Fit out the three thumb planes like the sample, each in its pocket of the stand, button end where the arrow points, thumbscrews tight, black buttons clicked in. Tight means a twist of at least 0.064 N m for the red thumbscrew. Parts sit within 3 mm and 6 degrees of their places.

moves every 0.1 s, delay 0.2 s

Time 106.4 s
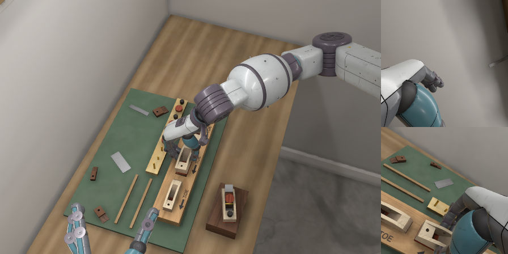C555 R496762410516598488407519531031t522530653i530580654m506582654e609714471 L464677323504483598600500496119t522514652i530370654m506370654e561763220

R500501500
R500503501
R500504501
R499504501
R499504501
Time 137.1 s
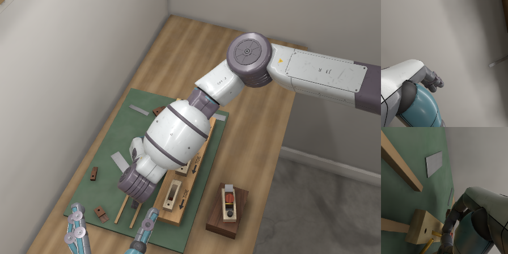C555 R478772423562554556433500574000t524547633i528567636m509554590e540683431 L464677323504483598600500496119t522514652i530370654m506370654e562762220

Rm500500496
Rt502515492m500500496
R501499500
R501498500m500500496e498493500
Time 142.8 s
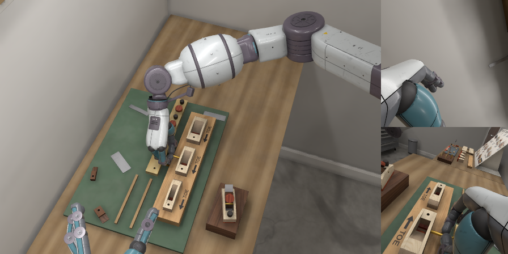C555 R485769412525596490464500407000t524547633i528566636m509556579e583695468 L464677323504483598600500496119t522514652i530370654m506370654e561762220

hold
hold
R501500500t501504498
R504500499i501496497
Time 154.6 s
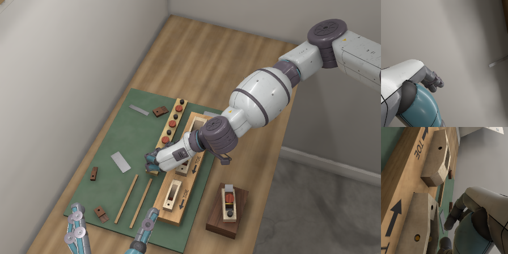C555 R473769415448564557426499433005t524540634i527577635m509554593e606707473 L464677323504483598600500496119t522514652i530370654m506370654e562762220

R500502500
R500506500
R500510500
R500511500501500500500
R500509499
R500506499
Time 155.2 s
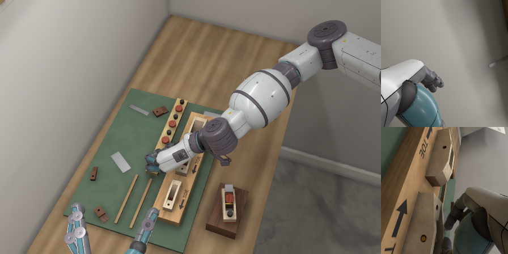C555 R473772416449564557426500433005t524540634i527577635m509554593e606708473 L464677323504483598600500496119t522514652i530370654m506370654e562762220

R500504500
hold
hold
hold
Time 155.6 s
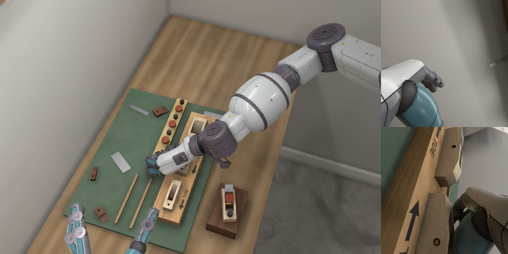C555 R473774415449564557426500433005t524540634i527577635m509554593e606709472 L464677323504483598600500496119t522514652i530370654m506370654e561762220

Rt500503500i500498500
Rt500506500i500495500
hold
Ri501495500
Rt501503500i501495500
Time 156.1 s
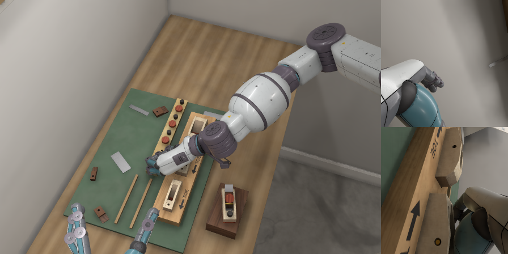C555 R473774415449564557426500433000t523545634i527573635m509554593e606709472 L464677323504483598600500496119t522514652i530370654m506370654e562762220

Rt501503500i501495500
Rt500504499i500495500
Rt500504499i500496500
Rt500502499i500498499
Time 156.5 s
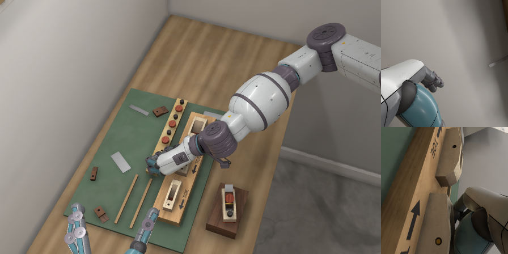C555 R473774415449564557426500433000t524547634i528568636m509554593e606709472 L464677323504483598600500496119t522514652i530370654m506370654e562762220

Rt502507496i502493495m500500497
Rt503512493i503488492m500499496
Rt503514492i503486491
Rt502514492i502485490m500500496
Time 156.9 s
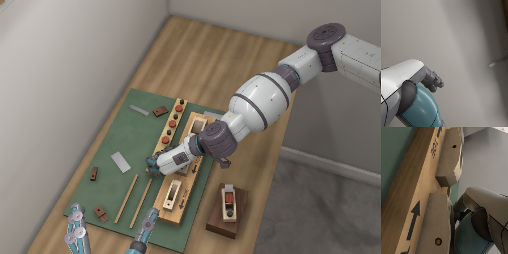C555 R473774415449564557426500433000t525549633i530568636m509553590e606709472 L464677323504483598600500496119t522514652i530370654m506370654e562762220

Rm500500496
Rt503512493i503486491m500500496
Rt503514493i503484490m500500496
Rm500500496
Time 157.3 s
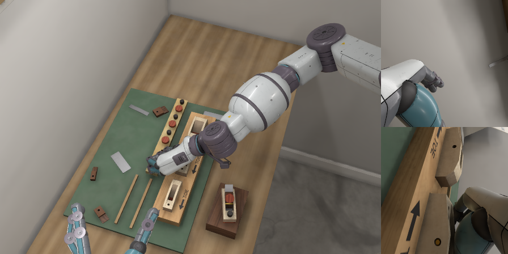C555 R473774415449564557426500433000t523549633i527568636m509553585e606709472 L464677323504483598600500496119t522514652i530370654m506370654e562762220

Rm500500496
R500500500m500501497
R500498501
R500496501
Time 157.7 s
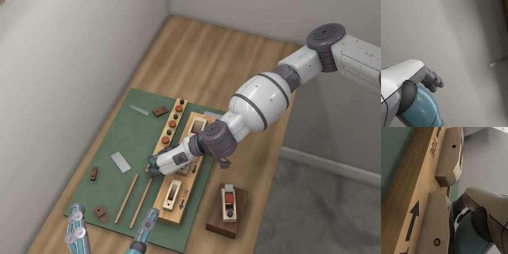C555 R473774415449564557426500433000t524549633i529568636m509554581e606709472 L464677323504483598600500496119t522514652i530370654m506370654e562762220

R499493502t502511493i501485490m500502498
R498488503t502512493
R497485503t502513492i501484489
R498484499498499497500t502510495i501488492
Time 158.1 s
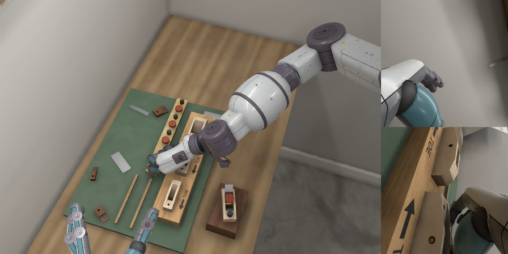C555 R472771416448564557426500433000t524549633i529568636m509556579e606708473 L464677323504483598600500496119t522514652i530370654m506370654e561762220

R498484495497499494500t501506497i500492495m500500499
R498486491495498489500e483474504
R498492487493496485500t502508496i502491494m500499500e478471503
R498493485492495484500t502509495i502489493m500500501e477471502
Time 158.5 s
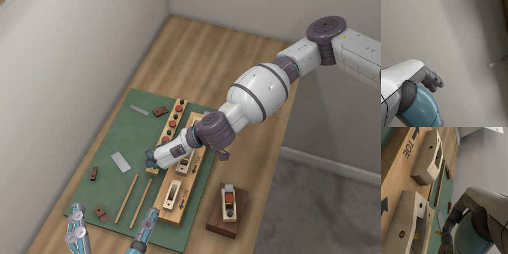C555 R472765414453570554427503432000t524549633i527567636m509556578e602701474 L464677323504483598600500496119t522514652i530370654m506370654e562762220

R499496483491495483500t502511494i502488492e477474499
R499496483490495483500t502512493i503487491e477475498
R499496483490494483500t502514492i503485490
R500500483490494483500
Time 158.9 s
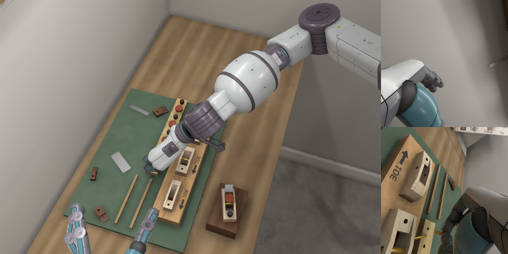C555 R472763407466584542434510426000t524549633i527567636m509556579e593691474 L464676323504483598600500496119t522514652i530370654m506370654e562762220

R498498483489494484500t503514493
R498499483489494484500
R499500483489494485500
R498500483488493485500
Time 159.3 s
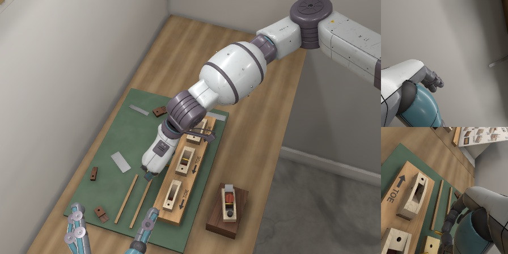C555 R473764398485596525445513418000t525549633i529567636m509556579e584685472 L464677323504483598600500496119t522514652i530370654m506370654e562762220

R498501484488493485500
R498503484488493486500e480508486
R499504483488494486500e480510485
R499505483488494486500
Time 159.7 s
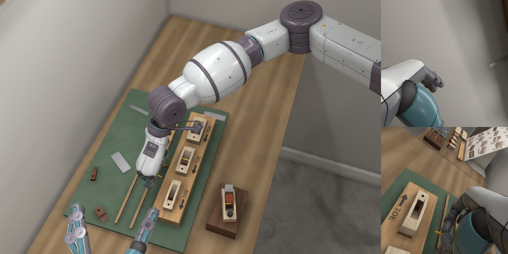C555 R473764392500599511455510411000t525549634i529567636m509556579e576687466 L464677323504483598600500496119t522514652i530370654m506370654e562762220

R500505484488494488500
R502507486490495491500
R505509489493496493500
R506509493496498496500
